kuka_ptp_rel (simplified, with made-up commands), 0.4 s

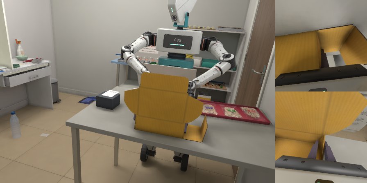R joints 74 17 -99 64 35 -46 -107, 727 -105 54, 73 3 -69, 3 -100 -1, 25. L joints 77 20 -111 70 30 -46 -91, 699 132 20, 73 1 -68, -1 100 0, 2. Torso joints 387. Base. Camera 1628 118 531, -91 -24 -33, -28 96 6

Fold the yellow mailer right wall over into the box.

R: PTP_REL {A1 -0.28, A2 0.19, A3 -0.20, A4 -0.01, A5 -1.27, A6 0.43, A7 0.63}
R: GRIP(0.0)
L: PTP_REL {A1 0.01, A2 0.08, A3 0.01, A4 0.10, A5 -0.06, A6 -0.01, A7 0.05}
L: GRIP(0.0)
